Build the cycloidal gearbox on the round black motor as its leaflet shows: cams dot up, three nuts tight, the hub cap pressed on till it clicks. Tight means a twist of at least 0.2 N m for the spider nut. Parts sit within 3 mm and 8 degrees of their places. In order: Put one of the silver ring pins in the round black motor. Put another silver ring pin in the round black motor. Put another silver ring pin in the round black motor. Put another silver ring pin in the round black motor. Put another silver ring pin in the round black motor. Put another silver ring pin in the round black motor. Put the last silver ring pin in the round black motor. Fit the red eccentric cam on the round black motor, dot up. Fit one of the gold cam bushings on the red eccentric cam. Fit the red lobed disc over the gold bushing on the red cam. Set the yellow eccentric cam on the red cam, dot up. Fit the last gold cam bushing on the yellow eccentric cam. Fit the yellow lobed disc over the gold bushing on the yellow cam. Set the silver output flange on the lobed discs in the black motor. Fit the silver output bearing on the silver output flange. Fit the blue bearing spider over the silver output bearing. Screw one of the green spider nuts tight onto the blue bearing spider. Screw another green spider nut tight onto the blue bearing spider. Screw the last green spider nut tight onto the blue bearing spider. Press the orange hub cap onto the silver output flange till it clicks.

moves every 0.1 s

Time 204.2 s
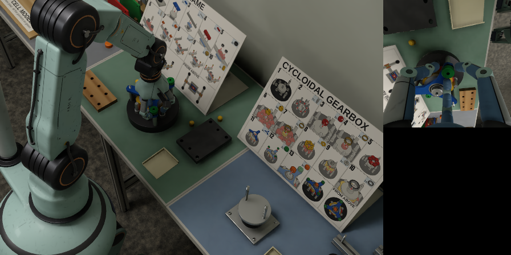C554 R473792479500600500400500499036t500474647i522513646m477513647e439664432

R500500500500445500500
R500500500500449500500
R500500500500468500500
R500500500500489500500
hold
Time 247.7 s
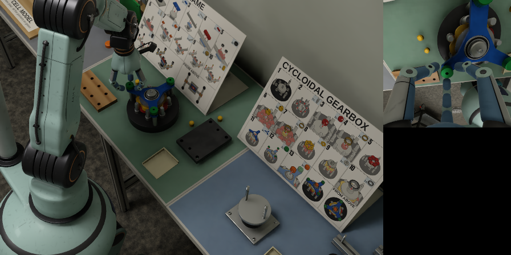C554 R453791504500600500501500400036t500474647i522513646m477512646e436667444

R500501500500477500500
R500500500500456500500
R499499500500446500500
R500500500500445501500
R500500500500446501500
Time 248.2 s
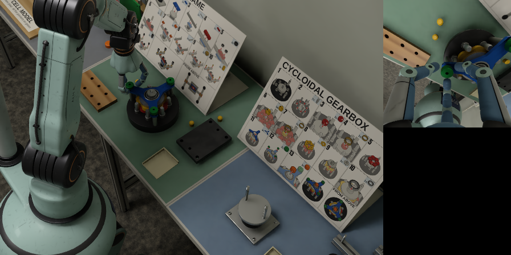C554 R453791504500600500575500434036t500474647i522513646m478513646e437667444

R500500500500445500500
R500500500500444500500
R500500500500445500500
R500500500500445500500
R500500500500445501500
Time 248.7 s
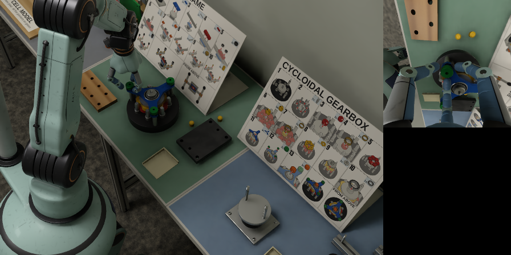C554 R452791504500600500595500532036t500474647i522513646m478513646e436667444

R500500500500444501500
R500500500500445500500
R500500500500444500500
R500500500500445500500
R500500500500446500500
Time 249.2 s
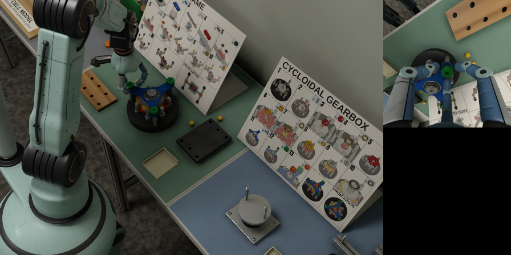C554 R452791504500600500521500598036t500474647i522513646m478513646e436667444

R500500500500445501500
R500500500500445501500
R500500500500444500500
R500500500500444500500
R500500500500445500500
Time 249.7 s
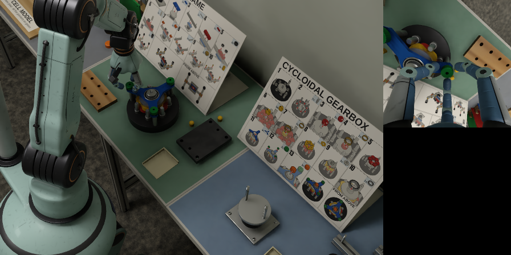C554 R452791504500600500434500575036t500474647i522513646m478513646e437667444

R500500500500445500500
R500500500500445500500
R500500500500445500500
R500500500500446500500
R500500500500445501500
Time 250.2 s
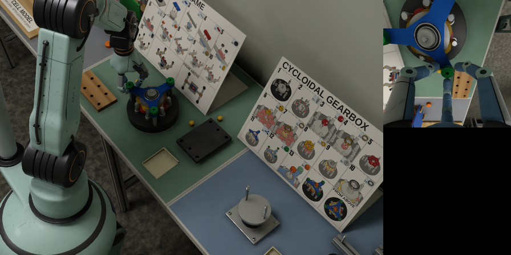C554 R452791504500600500402500482036t500474647i522513646m478513646e436667444

R500500500500444501500
R500500500500444500500
R500500500501447500500
R500500500501468500500
R500500500500488500500
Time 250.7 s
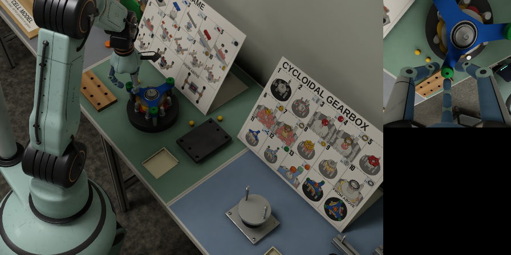C554 R452791504500600500454500411036t500474647i522513646m478513646e437667444

R500500500
hold
Rt500505500i497498500m504498500
hold
Rt500505500i497498500m504498500
Rt500505500i496498500m504497500
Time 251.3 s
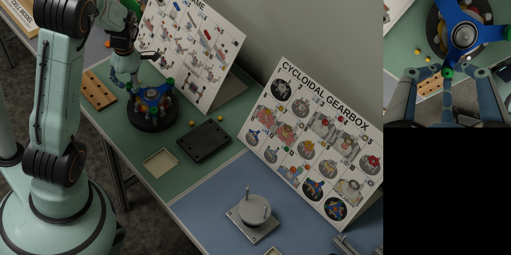C554 R452791504500600500455500411028t500479647i519511646m481511646e437667444

Rt500505500i497498500m504497500
Rt500502500i496498500m504497500
Rt500499500i496498500m500500499
Rt500504498i498498499m504498498
Rt500509496i492495495m510494495
R500500500t500512495i490494494m513493494
R500500500500504500500
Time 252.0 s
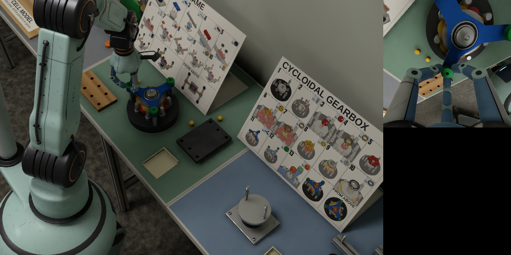C554 R452792504500600500454500411020t500482646i516509646m484509646e437667444

R500499499500523500500t500510496i490494495
R500499499500544500500m511493495
R500500499500553500500i488494494m511492494
R500499499500555500500t500512495i487493493m513491493
R500499499500555500500t500513494i485492492m515491492
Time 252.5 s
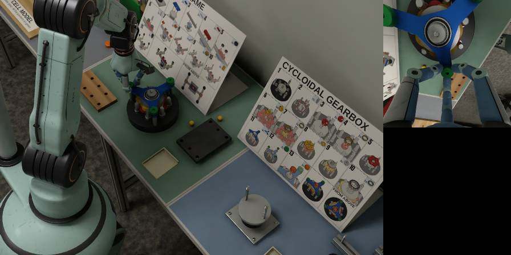C554 R453791504500600500406500465020t500482647i516509646m484509646e437667444

R500500500499556500500t500514493m516491491
R500500500499556500500
R500499500500555499500t500513494
R500499500500555499500
R499499500500556500500
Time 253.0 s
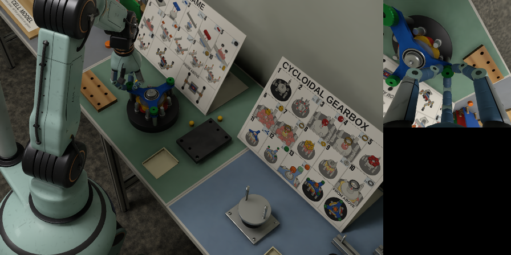C554 R453792504501600500423500564020t500483646i516509646m485509646e436667444

R500499500500555500500
R500499500500555500500
R500499500500555500500
R500500500500555500500
R500500501500556500500i484492492m514490492
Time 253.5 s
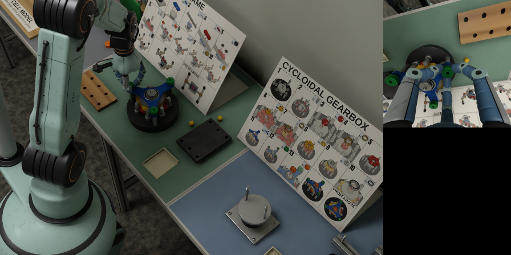C554 R453792504500600500505500600019t500483646i516509646m485509646e437667444

R500499501500556500500
R500499501500555500500
R500499500500556499500
R500500500500555499500
R500500500500555500500
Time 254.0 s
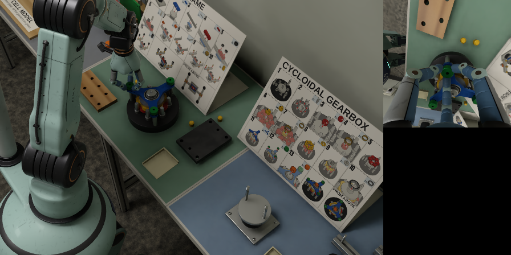C554 R452792504500600500593500537019t500483647i515509646m484508646e436667444

R501499500500556500500
R501499500500555500500
R501500500500555499500
R501500500500556499500m516492492
R500499500500556500500
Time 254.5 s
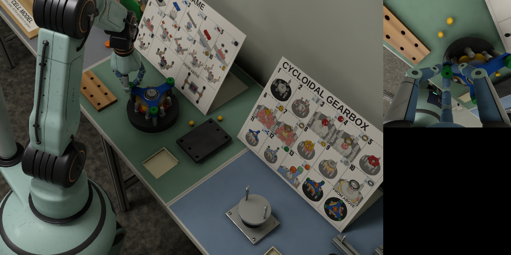C554 R452792504500600500579500439019t500482647i515509646m484508646e437667444

R501499500500555500500
R501500500500555500500
R501500500500551499500
R501499499500533499500
R500499499500512500500
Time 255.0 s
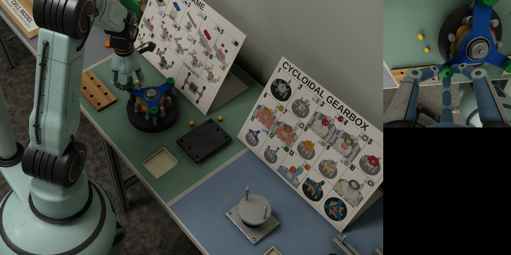C554 R452792504500600500502500400020t500483647i515509646m484508647e436667444

Ri486491491m516492491
hold
Rt500510495i489493494m512494494
Rt500504498i496498498m504498498
Rt500499500i501501500m499501500
Rt500497500i503502500m497502500
R500500500t500496500i504503500m496502500
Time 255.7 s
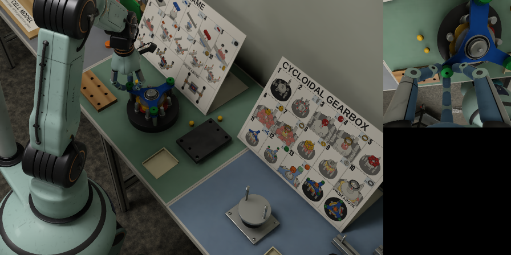C554 R452792504500600500500500400025t500479647i517510646m482509647e437667444

Rt500493499i506504500m494504499
Rt500495500i504502501m496503500
hold
R500500500500496500500i501500500
R500500500500478500500
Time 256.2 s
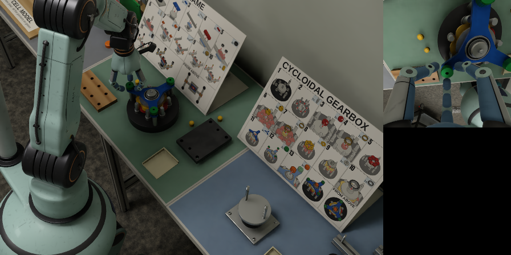C554 R452792504500600500506500400036t500474647i522513647m477512646e437667444

R500500500500458500500
R500500500500449500500
R500500500500446500500
R500500500500447500500
R500500500500447500500
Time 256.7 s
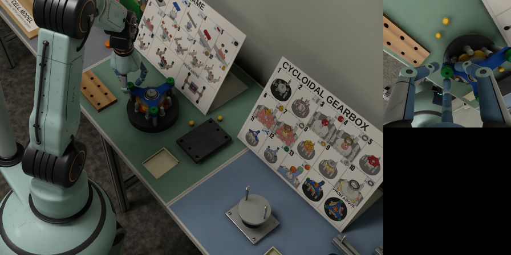C554 R452792504500600500585500447036t500474647i522513646m477513647e436667444

R500500500500446501500
R500500500500447501500
R501500500500447500500
R500500500500448500500
R500500500500447500500
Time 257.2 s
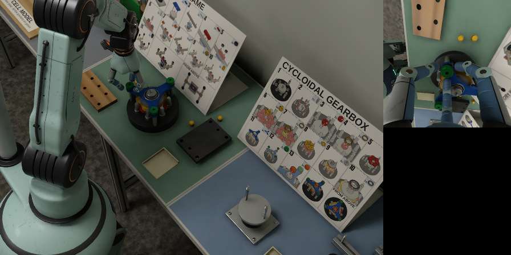C554 R452792504500600500590500543036t500474647i522513646m477513647e437667444

R500500500500447500500
R500500500500447501500
R500500500500447501500
R500500500500447500500
R500500500500446500500
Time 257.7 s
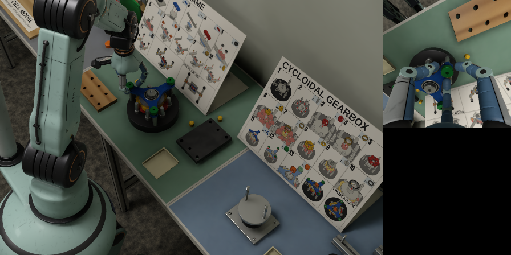C554 R452792504500600500514500599036t500474647i522513646m477513647e437667444

R500500500500446500500
R500500500500446500500
R500500500500447500500
R500500500500451500500
R500500500500469500500
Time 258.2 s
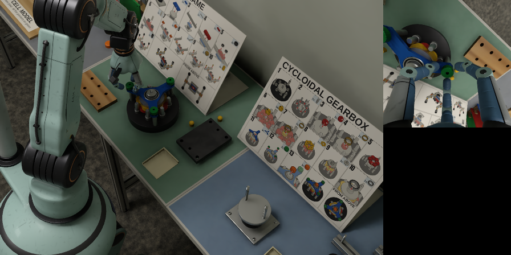C554 R453792504500600500428500570036t500474647i522513646m477513647e437667444

hold
hold
hold
Rt500506500i496498500m504498500
hold
Rt500506500i496498500m504498500
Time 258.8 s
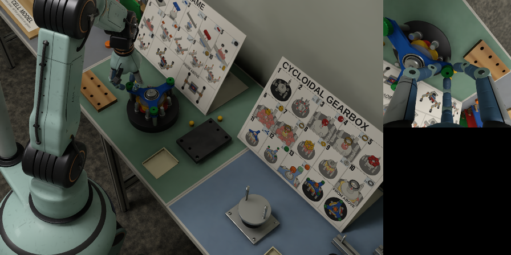C554 R452792504500600500426500567028t500479647i519511646m480511647e436667444

Rt500506500i496498500m504498500
Rt500505500i496498500m504498500
Rt500501500i496498500m504498500
Rt500503498i499499499m502499499
Rt500513494i486492492m514492492
Rt500523487i474485482m526485482
Rt500529482i467481474m533481474
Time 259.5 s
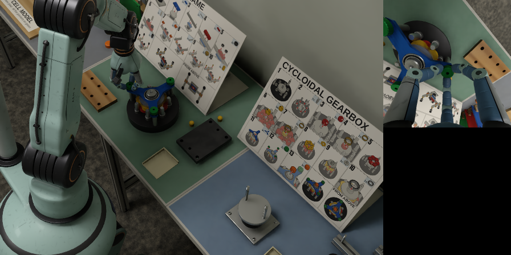C554 R453792504500600500426500567019t500483646i515509646m485508646e437667444

R499499500500511500500i468481475m532482475
R499499500500531500500t500527483
R499499500500545500500m531484476
R499499500500551500500
R499499500500551500500
